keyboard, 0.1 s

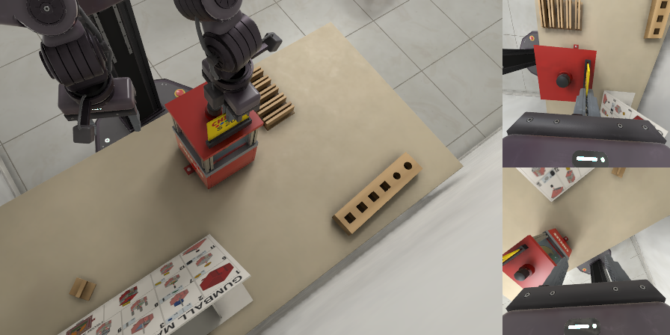R -209 662 326, 0 100 0, -99 0 -14, 70. L 4 664 362, 0 100 0, 58 0 -82, 2. Base. Camera 1783, 6 93 35, 100 -7 0

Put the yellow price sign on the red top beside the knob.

L> d1 x1
